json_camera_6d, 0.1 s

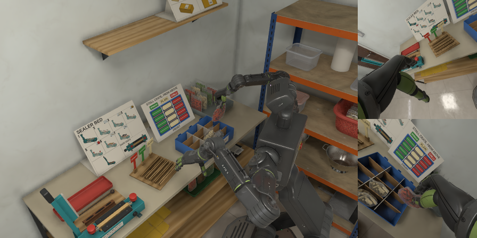R 252 -79 1960, 4 80 60, -85 -28 44, 2, tips 15 37 125, 21 54 125, 5 54 125, -10 40 66, -21 39 59. L 60 223 1395, 4 80 60, 88 26 -40, 96, tips 15 12 123, 21 -106 124, 4 -106 125, -13 -107 122, -28 -104 102. Base. Camera 1361, -4 -80 -60
{"right": {"position": [0.252, -0.079, 1.960], "rotation": [-0.520, 0.527, -0.672, -0.853, -0.280, 0.441], "gripper": 0.002, "thumb": [0.015, 0.037, 0.125], "index": [0.021, 0.054, 0.125], "middle": [0.005, 0.054, 0.125], "ring": [-0.010, 0.040, 0.066], "little": [-0.021, 0.039, 0.059]}, "left": {"position": [0.060, 0.223, 1.395], "rotation": [0.479, -0.541, 0.691, 0.877, 0.262, -0.403], "gripper": 0.096, "thumb": [0.015, 0.012, 0.123], "index": [0.021, -0.106, 0.124], "middle": [0.004, -0.106, 0.125], "ring": [-0.013, -0.107, 0.122], "little": [-0.028, -0.104, 0.102]}, "base": [0.000, 0.000, 0.000]}

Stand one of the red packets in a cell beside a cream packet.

{"right": {"position": [0.252, -0.056, 1.960], "rotation": [-0.459, 0.549, -0.699, -0.887, -0.235, 0.398], "gripper": 0.000, "thumb": [0.015, 0.041, 0.124], "index": [0.021, 0.052, 0.124], "middle": [0.005, 0.052, 0.123], "ring": [-0.010, 0.040, 0.066], "little": [-0.021, 0.040, 0.059]}, "left": {"position": [0.060, 0.223, 1.395], "rotation": [0.479, -0.540, 0.692, 0.877, 0.262, -0.402], "gripper": 0.096, "thumb": [0.015, 0.012, 0.123], "index": [0.021, -0.106, 0.124], "middle": [0.004, -0.106, 0.125], "ring": [-0.013, -0.107, 0.122], "little": [-0.028, -0.104, 0.102]}, "base": [0.000, 0.000, 0.000]}
